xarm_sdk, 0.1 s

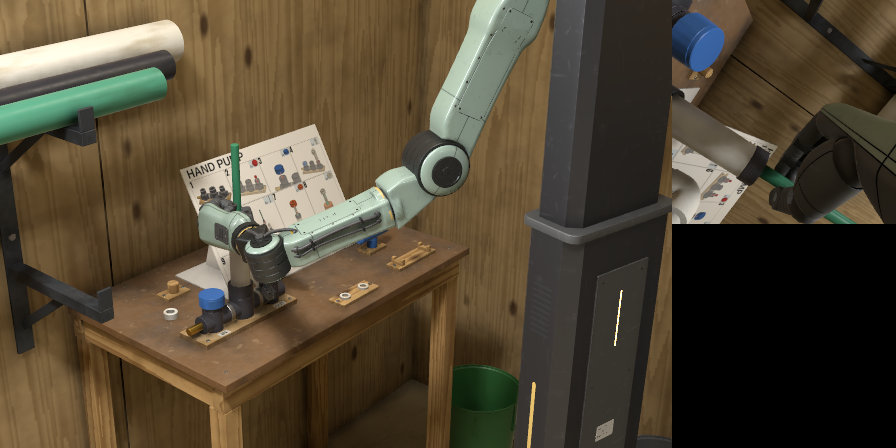R 465 378 1020, 69 -72 -1, 72 69 3, 14, tips 16 37 149, 23 70 150, 6 71 150, -13 52 67. Base. Camera -1163 1301 1801, 75 -53 -40, -58 -81 0
arm.set_servo_cartesian([464.9, 377.6, 1019.6, 117.2, 88.2, 70.8])
arm.set_gripper_position(106)
arm.move_thumb(16.2, 37.4, 148.5)
arm.move_index(22.9, 70.5, 150.4)
arm.move_middle(6.0, 71.1, 149.5)
arm.move_ring(-13.4, 51.6, 66.9)
base.move(0.0, 0.0, 0.0)

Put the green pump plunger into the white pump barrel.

arm.set_servo_cartesian([464.5, 377.1, 1039.5, 116.4, 88.0, 70.0])
arm.set_gripper_position(184)
arm.move_thumb(18.6, 31.8, 148.1)
arm.move_index(24.6, 79.0, 149.8)
arm.move_middle(6.6, 79.0, 149.0)
arm.move_ring(-13.4, 50.5, 72.0)
